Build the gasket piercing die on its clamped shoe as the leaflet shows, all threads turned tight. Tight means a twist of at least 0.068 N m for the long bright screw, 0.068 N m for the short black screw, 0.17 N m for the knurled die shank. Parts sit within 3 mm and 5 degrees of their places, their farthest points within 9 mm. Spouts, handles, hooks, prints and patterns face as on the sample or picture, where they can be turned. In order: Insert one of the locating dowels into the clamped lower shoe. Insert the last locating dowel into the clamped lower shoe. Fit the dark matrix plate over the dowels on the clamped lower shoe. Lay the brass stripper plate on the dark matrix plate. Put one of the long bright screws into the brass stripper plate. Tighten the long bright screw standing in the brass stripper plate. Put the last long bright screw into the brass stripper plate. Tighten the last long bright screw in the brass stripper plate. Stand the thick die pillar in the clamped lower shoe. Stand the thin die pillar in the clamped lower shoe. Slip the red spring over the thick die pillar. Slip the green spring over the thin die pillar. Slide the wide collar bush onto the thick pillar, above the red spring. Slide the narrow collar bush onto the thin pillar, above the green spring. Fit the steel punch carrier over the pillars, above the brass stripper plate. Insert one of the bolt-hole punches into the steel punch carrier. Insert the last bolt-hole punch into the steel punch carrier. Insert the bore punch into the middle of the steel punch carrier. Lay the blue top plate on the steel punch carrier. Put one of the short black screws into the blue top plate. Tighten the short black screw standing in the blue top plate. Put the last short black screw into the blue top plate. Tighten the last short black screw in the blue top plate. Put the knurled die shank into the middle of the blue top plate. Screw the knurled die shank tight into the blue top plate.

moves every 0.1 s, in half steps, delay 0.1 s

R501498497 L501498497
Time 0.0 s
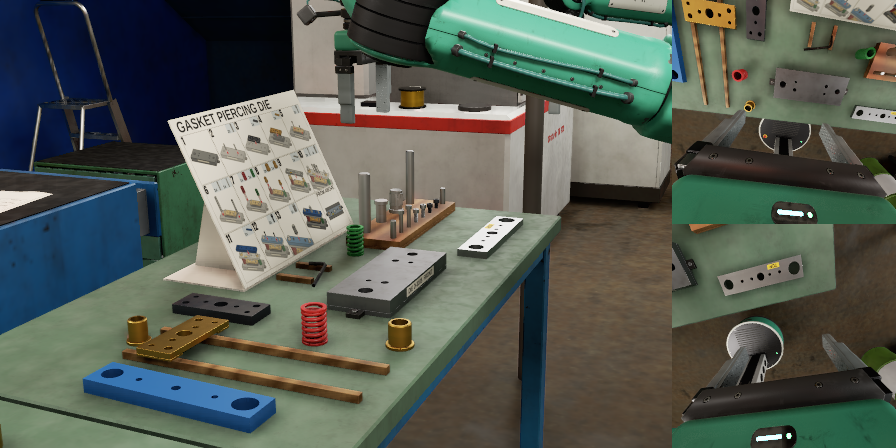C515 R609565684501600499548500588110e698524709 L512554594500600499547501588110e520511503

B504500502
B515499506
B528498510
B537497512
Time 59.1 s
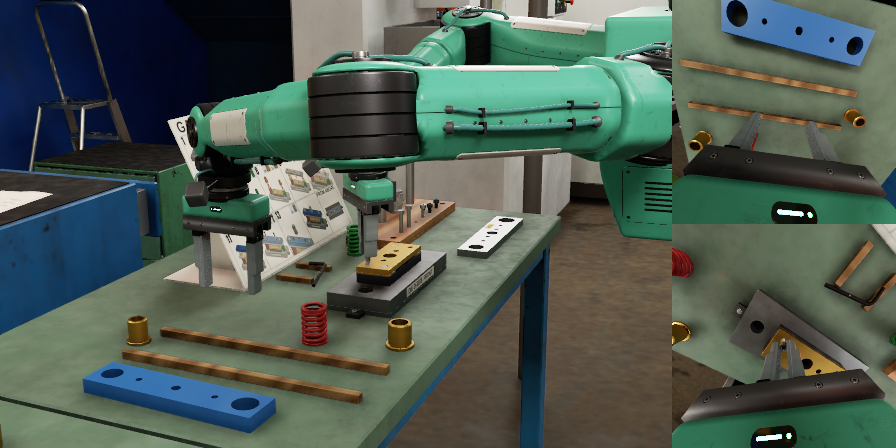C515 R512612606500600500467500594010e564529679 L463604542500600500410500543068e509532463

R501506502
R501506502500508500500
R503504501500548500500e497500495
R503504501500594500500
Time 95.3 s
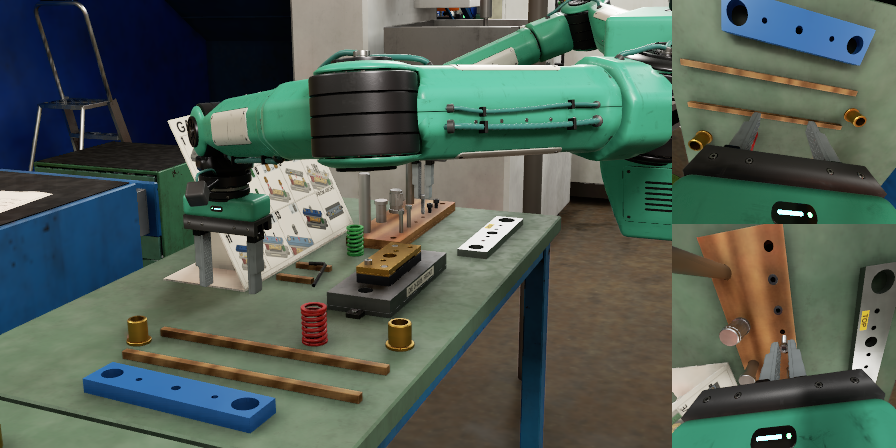C515 R544613712500600500593500463012e631525724 L464604542500600499410500543068e509532463

R483468386499442498500e451478485
R484480383500438500500e444482482
R486484382500438500500e438486479
R486486379500438500500e429488473
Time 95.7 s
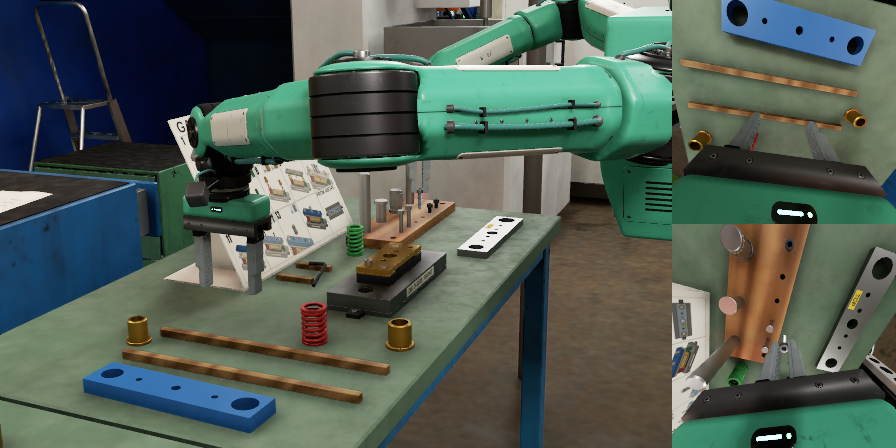C515 R540606688500600501600500505012e622520721 L463604542500600499410500543068e509532463

R484490380498438501500e426490468
R483492381498438501500e422492463
R484494383500438500500e419494458
R486496382500438500500e417498452
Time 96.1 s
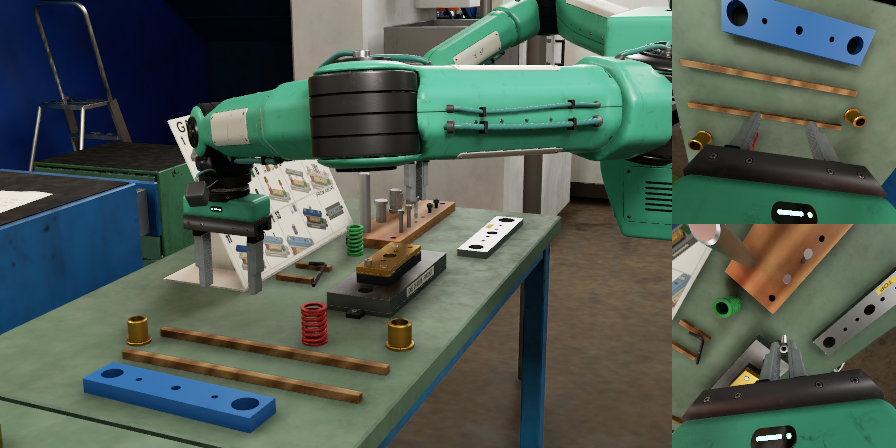C515 R536604665500600500589500546012e606517715 L463604542500600499410500543068e509532463

R485500385497442499500e419502448
R487502402497450499500
R492504423500458500500
R495504450501472502500
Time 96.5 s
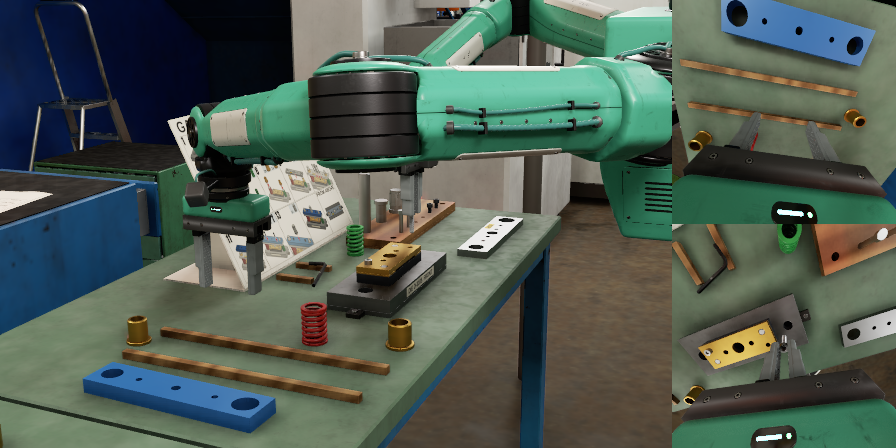C515 R532604639500600500559500581012e589516704 L463604542500600499410500543068e509532463

R499506474498486501500
R501504490
hold
hold
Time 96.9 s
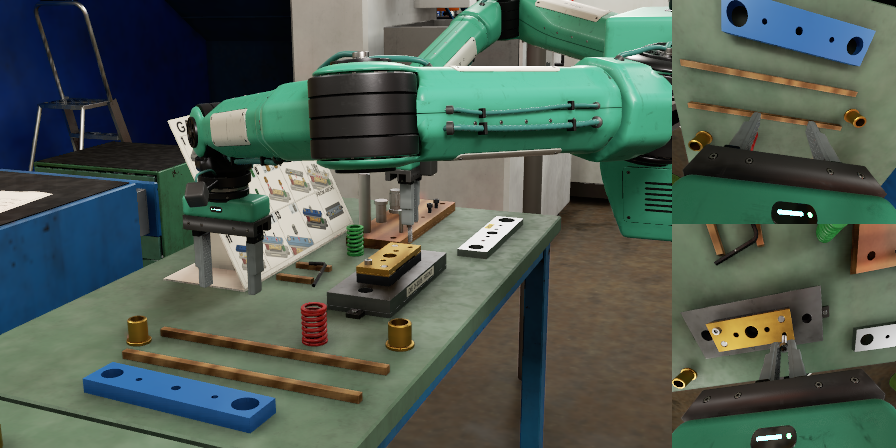C515 R531605629500600500543500590012e583518700 L463604542500600500410500543068e509532463

hold
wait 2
R505498504
hold
hold
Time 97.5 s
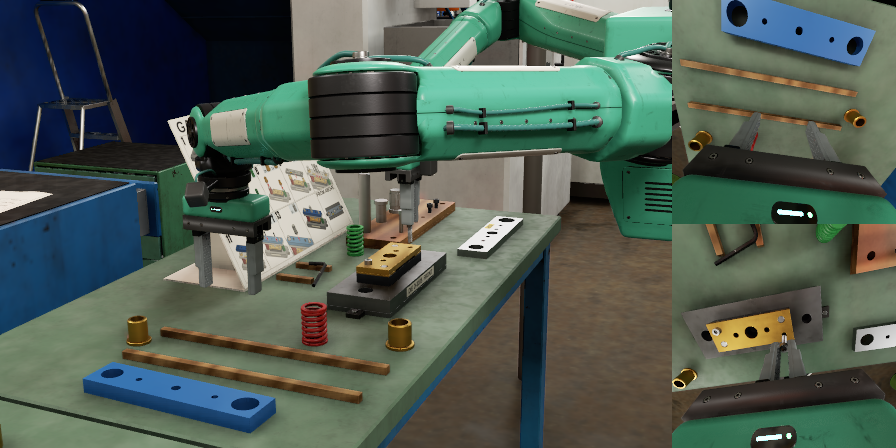C515 R531605629500600499544501590012e584518700 L463604542500600500410500543068e509532463

hold
R503506501
R503512501
R503514501
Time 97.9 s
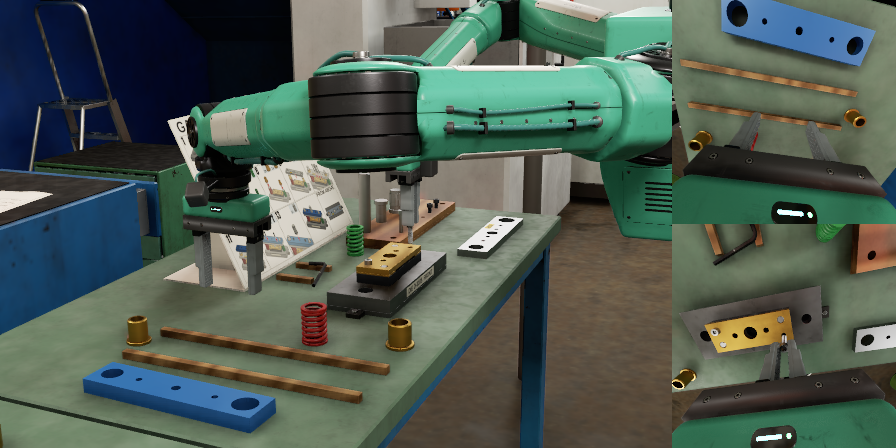C515 R531606629500600499544501590012e584518700 L463604542500600500410500543068e509532463

R503512501
hold
hold
hold
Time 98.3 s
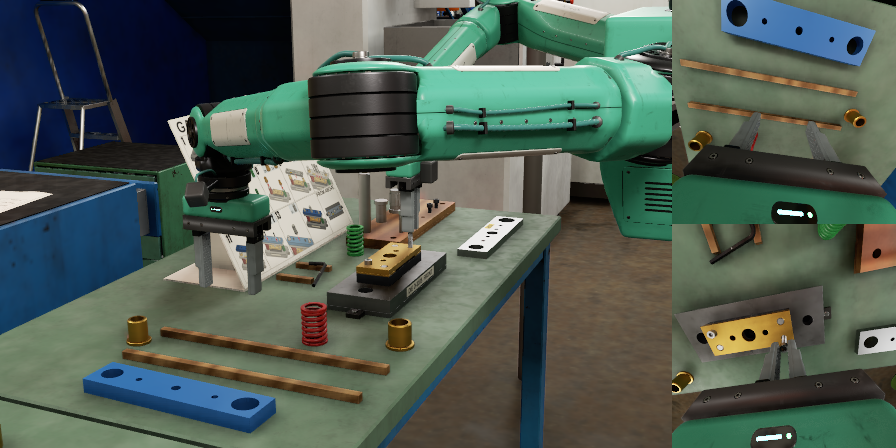C515 R531609629500600499544501590012e583520700 L463604542500600500410500543068e509532463

R503510501
R501520502
R501522502
R503518501
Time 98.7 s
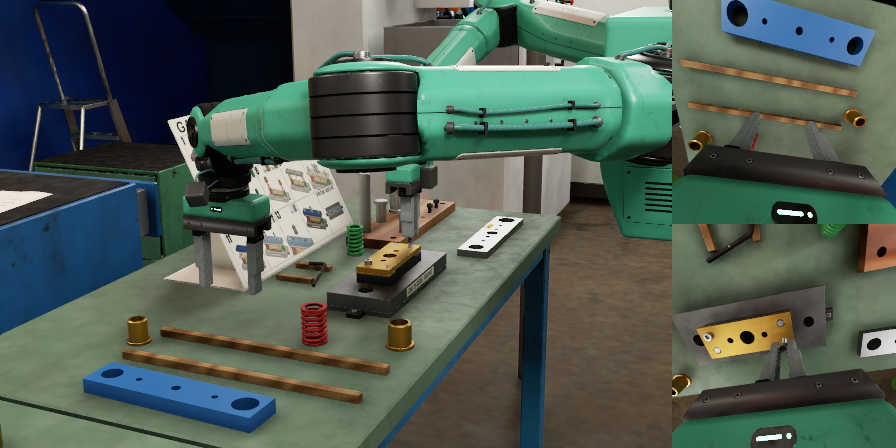C515 R531612629500600499544501590012e582521700 L463604542500600500410500543068e509532463

R503512501
R503508501
R503508501
R501506502501508502500e494500494
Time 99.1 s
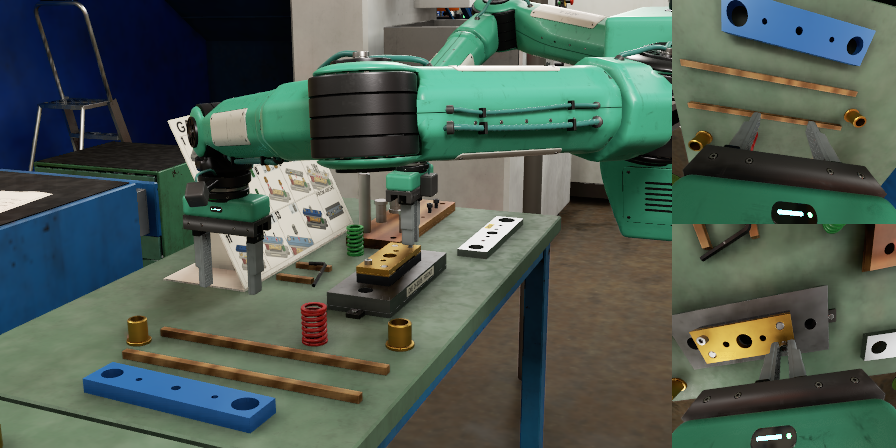C515 R531615629500600499544500590012e582523699 L463604542500600500410500543068e509532463

R501504502500548500500e492498491
R501504502500592500500
R501504502500612500500
R501504502500618500500e496496493
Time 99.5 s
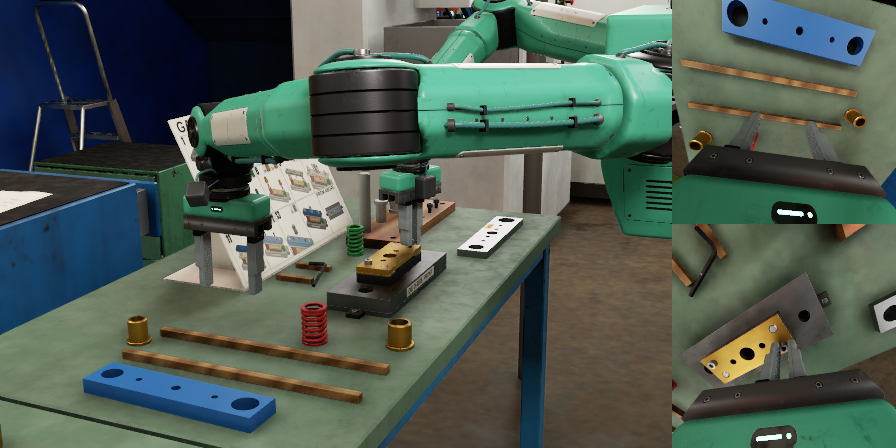C515 R531615629500600500580500560012e581522699 L463604542500600500410500543068e509532463

R501504502500618500500
R501504502500618500500
R501504502500618500500e495500496
R501504502500618500500
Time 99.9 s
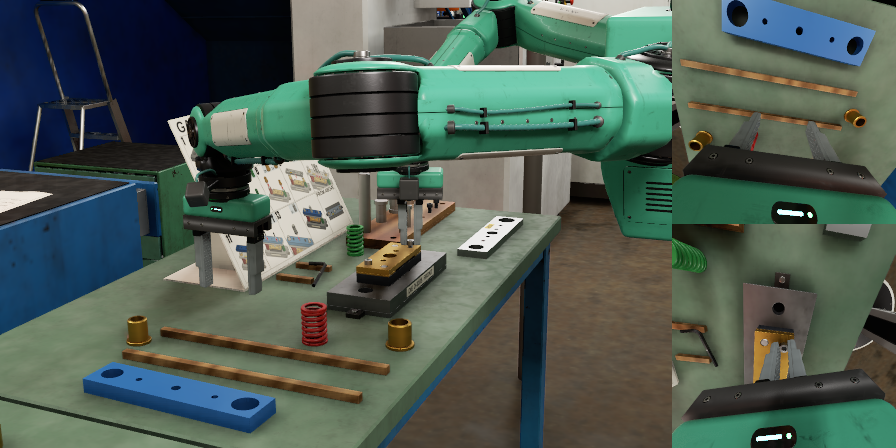C515 R531615629500600500597500476012e581521698 L463604542500600500410500543068e509532463

R501504502500618500500e496494493
R501504502500618500500
R501504502498618501500
R501504502498616501500e497494495
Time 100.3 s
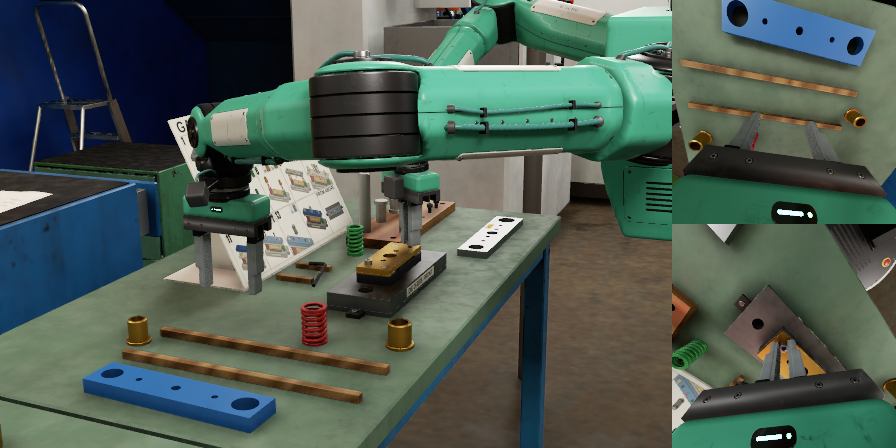C515 R531615629500600500541500409012e581519697 L463604542500600500410500543068e509532463

R501504502500618500500
R501504502500618500500
R501504502500616500500e496494493
R501504502500618500500
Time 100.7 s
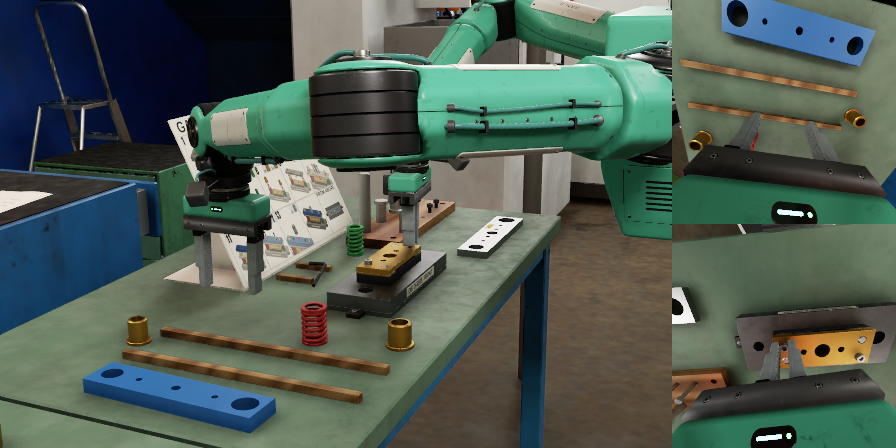C515 R531615629500600499455500411012e580517697 L463604542500600500410500543068e509532463

R501504502500618500500
R501504502498618501500e494494492
R501504502498616501500
R501504502500608500500
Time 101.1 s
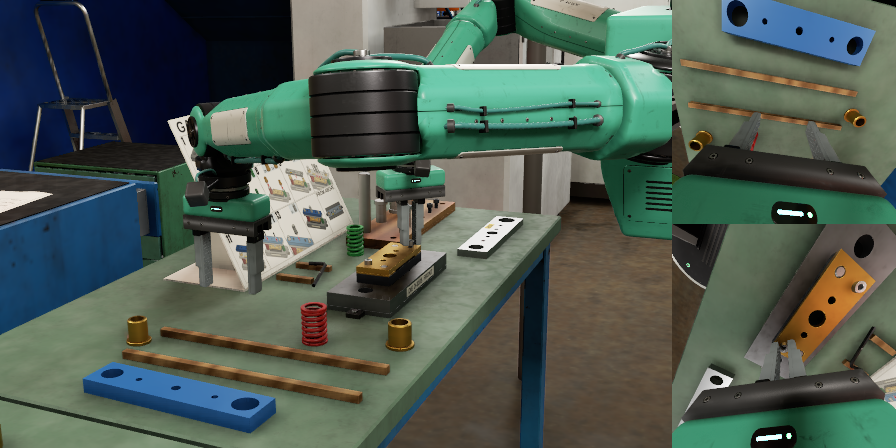C515 R531615629500600499402500479012e580515696 L463604542500600500410500543068e509532463

R501504502500570500500e494494492
R501504502500526500500
hold
hold
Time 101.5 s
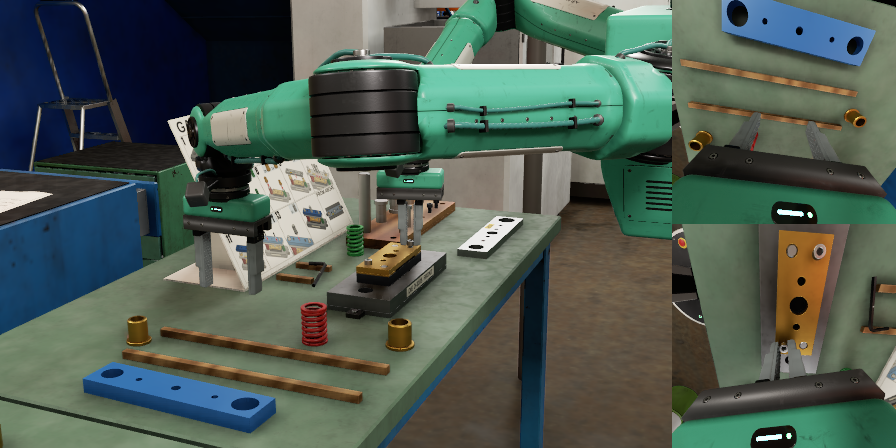C515 R531615629500600500402500521012e580513694 L463604542500600500410500543068e509532463

R501498502
hold
hold
hold
R503498501
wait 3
R503498501500500500510
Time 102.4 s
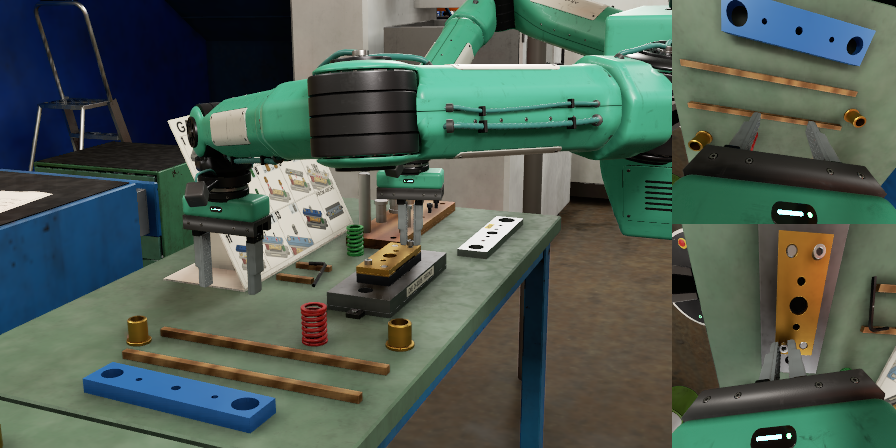C515 R531615629500600500402500521012e580513694 L463604542500600500410500543068e509532463

R503498501500500500509
hold
R503500501500470500500
R501504502500422500500
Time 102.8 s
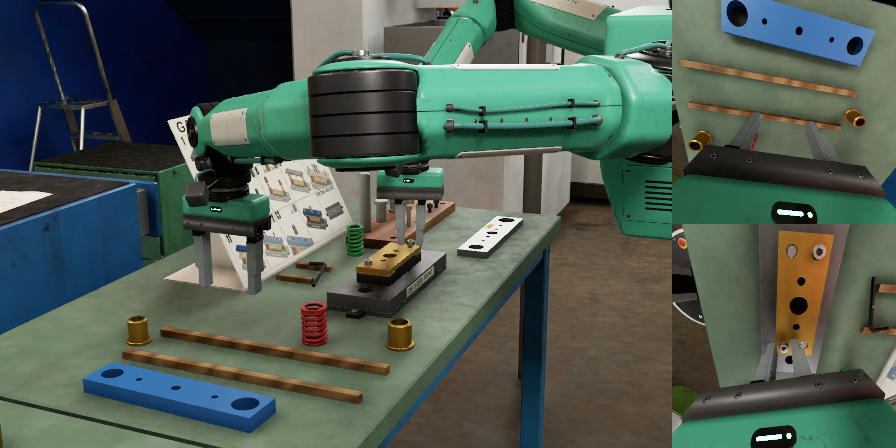C515 R531615629500600500402500521021e580513694 L463604542500600500410500543068e509532463

R501504502500392500500
R503500501498384501500e502514506
R503498501498384501500
R503498501500384500500
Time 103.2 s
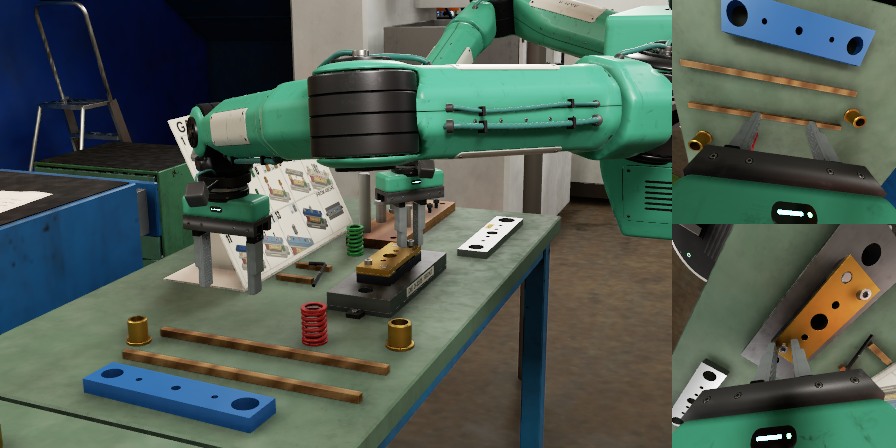C515 R531616629500600499413500450021e580516696 L463604542500600499410500543068e509532463

R503498501500384500500
R503498501500384500500e499508503
R504498502500384500500
R503498501500384500500
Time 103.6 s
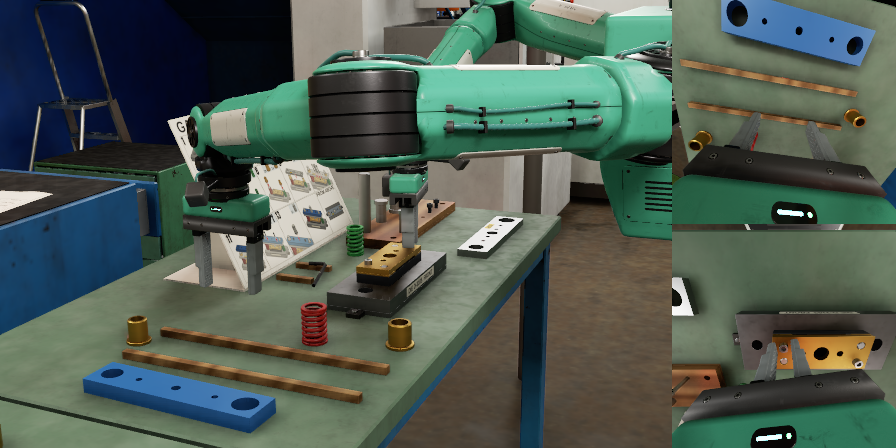C515 R531615629501600499473499404021e580518697 L463604542500600500410500543068e509532463

R503500501500384500500e499510503
R503498501500384500500
R503496501500384500500
R501498502500386500500e499508503
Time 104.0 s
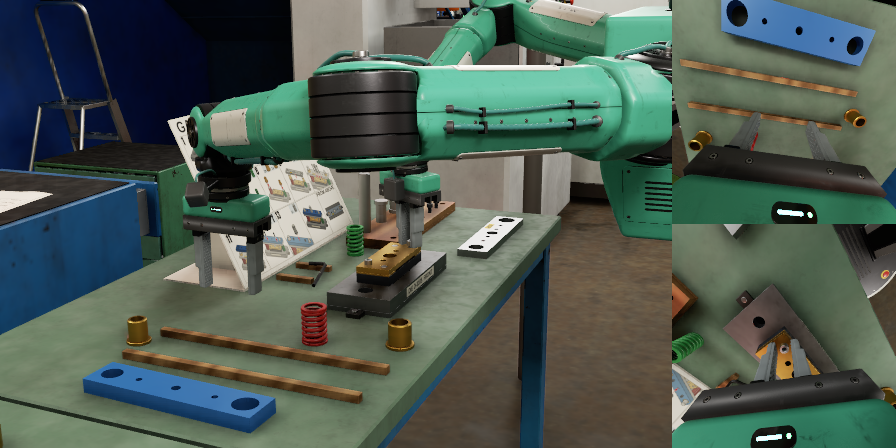C515 R531615629501600500568499426021e580520697 L463604542500600500410500543068e509532463

R502500503499386498500
R503498501499384498500
R503498501500384500500e501504502
R503498501500384500500
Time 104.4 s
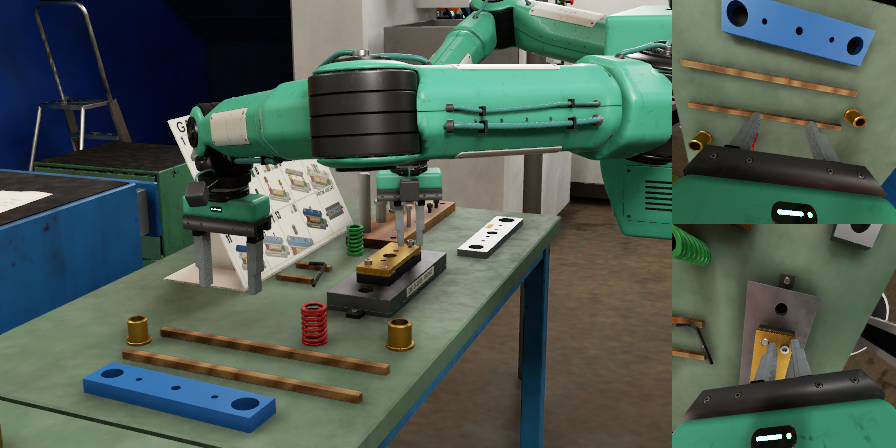C515 R531615629502600501600498494021e581522698 L463604542500600500410500543068e509532463

R503498501500384500500
R503498501500384500500e499508503
R503498501500384500500
R503498501499384498500e500502500
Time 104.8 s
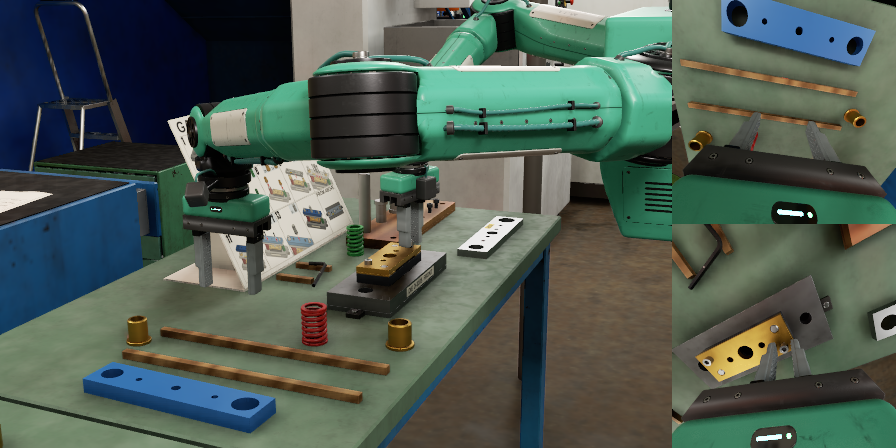C515 R531615629500600501558499581021e581523699 L463604542500600500410500543068e509532463

R503498501499384498500
R500498500500386500500
R501498502500414500500
R504498502500460500500
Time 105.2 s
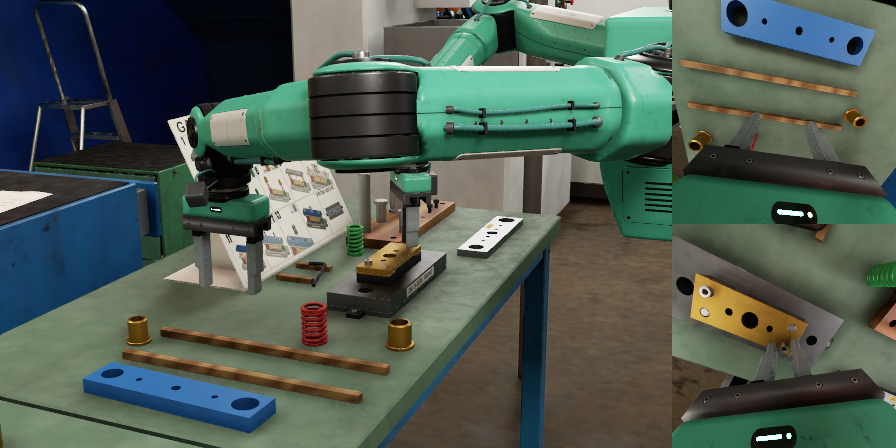C515 R531615629500600500474500596021e581524699 L463604542500600500410500543068e509532463

hold
hold
R503498501500500500479
hold
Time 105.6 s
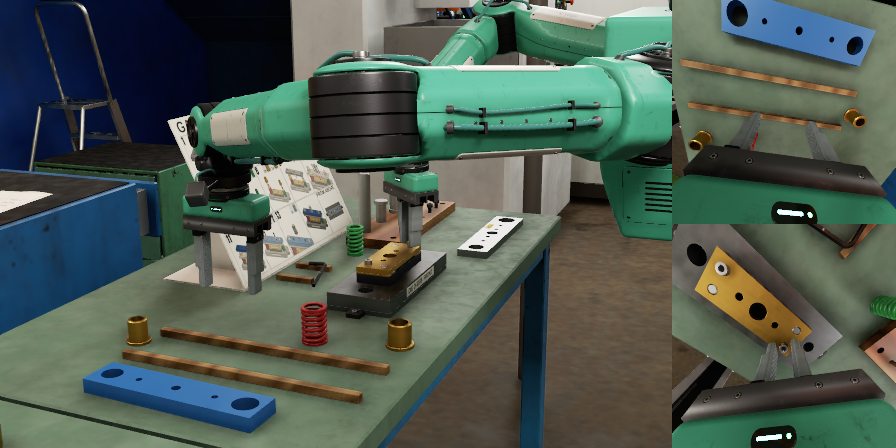C515 R531615629500600500457500590021e582524700 L463604542500600500410500543068e509532463

R501498502
hold
hold
R501498502501532502500e498494497
R501500502501580502500
